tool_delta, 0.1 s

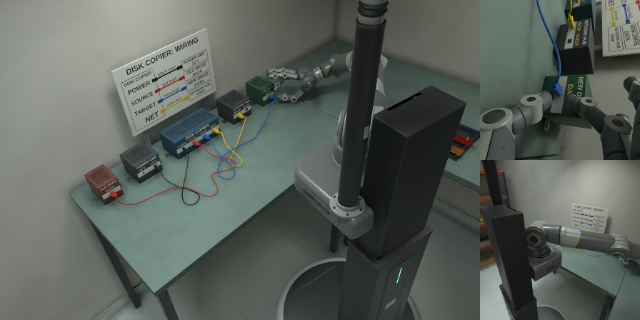R 86 1020 1579, -93 35 -9, -36 -91 18, 15, tips 0 -23 175, 30 95 176, 0 15 176, -30 96 176. Base. Camera 1082, -6 67 74, 100 9 0

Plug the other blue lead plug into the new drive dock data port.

R524516468500500500523t500491500i500517491m500514501r500520488 B500500500
